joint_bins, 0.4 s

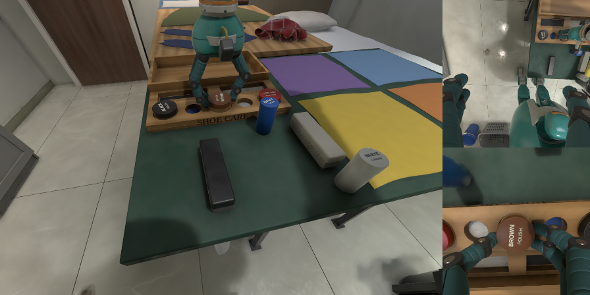R joints 87 35 -87 77 89 -72 -31, 511 -80 841, 1 1 -100, -1 100 1, 43, tips 0 -32 145, 12 30 147, -12 26 146. L joints 114 63 -60 92 -63 116 -26, 399 182 1254, 0 0 -100, 0 -100 0, 126, tips 0 75 145, 12 -74 147, -12 -74 147. Torso joints 486. Base. Head -12 48. Camera 185 -16 1041, 65 -14 -74, -21 -98 0

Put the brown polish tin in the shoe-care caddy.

127 128 128 127 128 129 127 57 128 120 131 128 134 129 128 134 130 128 128 128 128 128 128 128 255 128 128 128 128 128 128 128 128 128 128 128 128 128 128 128
